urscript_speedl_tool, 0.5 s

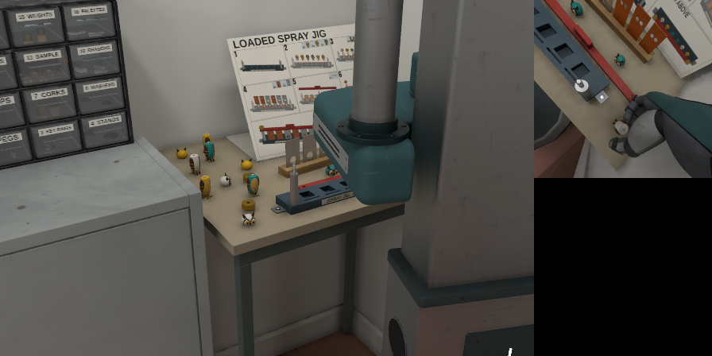R 420 510 1241, 35 80 -49, -47 60 65, 26, tips 15 29 125, 23 69 99, 5 72 105. Base. Camera 551, -1 42 91, 100 2 0

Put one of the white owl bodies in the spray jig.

speedl(in_tool([0.000, 0.004, 0.008, 0.00, 0.00, 0.00]), a=5)
rq_move(197)
set_thumb([0.000, 0.014, -0.002])
set_index([0.000, 0.000, 0.000])
set_middle([0.000, 0.000, 0.000])
set_base([0.000, 0.000, 0.000])
